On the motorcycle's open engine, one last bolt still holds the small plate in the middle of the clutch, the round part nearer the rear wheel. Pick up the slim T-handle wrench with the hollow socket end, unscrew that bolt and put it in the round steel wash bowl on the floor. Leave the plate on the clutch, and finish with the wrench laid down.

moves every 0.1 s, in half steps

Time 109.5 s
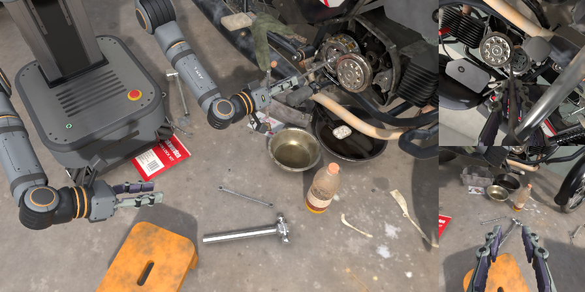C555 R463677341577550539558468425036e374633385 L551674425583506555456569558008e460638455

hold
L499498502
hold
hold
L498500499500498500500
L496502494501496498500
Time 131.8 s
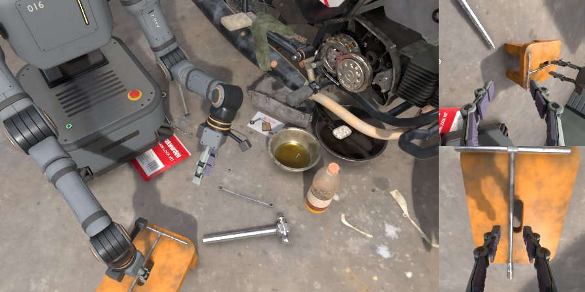C555 R447726310500600500592500462040e395656371 L490708371470580449469441425064e464689464

R498404506
R498416504
R499438502
R499464502
hold
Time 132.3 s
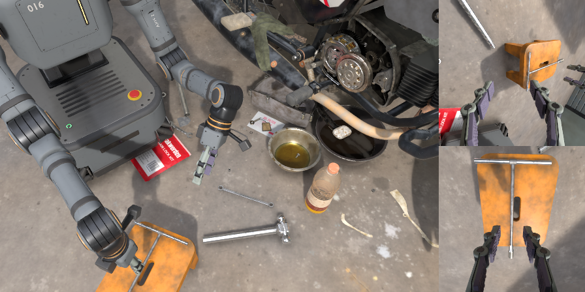C555 R447710310500600500592500462040e395658372 L490708371470580449469441425064e464689464

hold
hold
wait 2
R500498500
hold
R500498500
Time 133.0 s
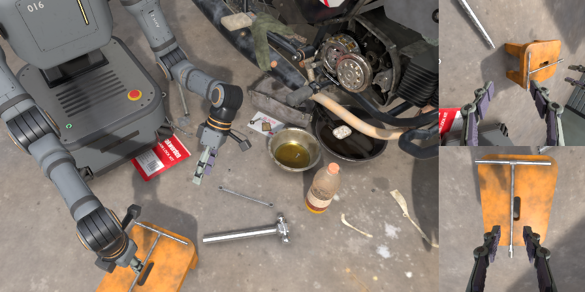C555 R447710310500600501592500462040e395658372 L490708371470581449469441425064e464689464

hold
hold
hold
hold
hold
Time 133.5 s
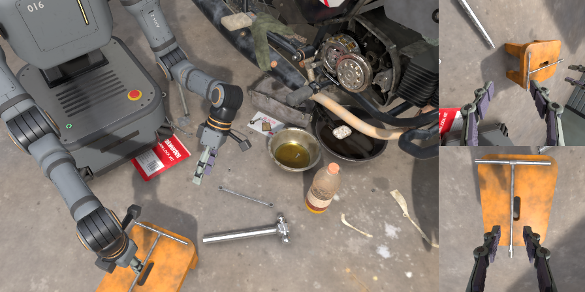C555 R447710310500600501592500462040e395658372 L490708371470581449469441425064e464689464

hold
hold
hold
hold
hold
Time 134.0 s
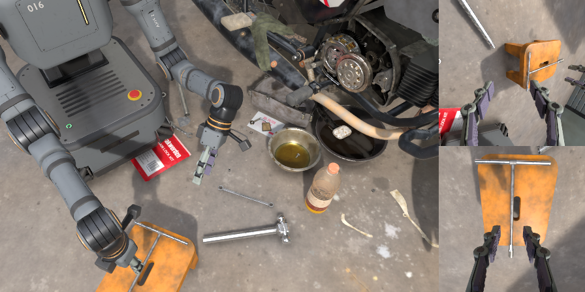C555 R447710310500600501592500462040e395658372 L490708371470581449469441425064e464689464

done
